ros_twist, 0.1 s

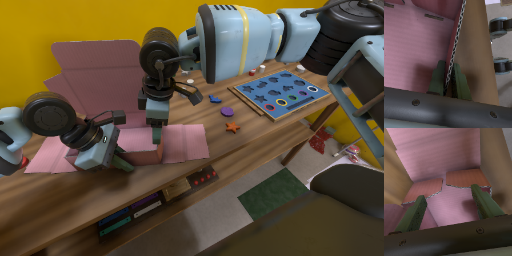R 524 -63 78, 8 17 -98, -95 32 -2, 75. L 482 39 21, -15 -37 -92, -95 32 2, 12. Base. Head -24 48. Camera 215 -32 404, 61 -27 -74, -41 -91 0

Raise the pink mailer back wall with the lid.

right_twist: {linear: {x: 0.002, y: -0.002, z: 0.004}, angular: {x: -0.04, y: 0.03, z: 0.01}}
right_gripper: {position: 0.069}
left_twist: {linear: {x: -0.002, y: 0.006, z: 0.208}, angular: {x: 0.00, y: 0.00, z: 0.00}}
left_gripper: {position: 0.025}
cmd_vel: {linear: {x: 0.000, y: 0.000}, angular: {z: 0.00}}
head: {pan: 0.00, tilt: 0.00}
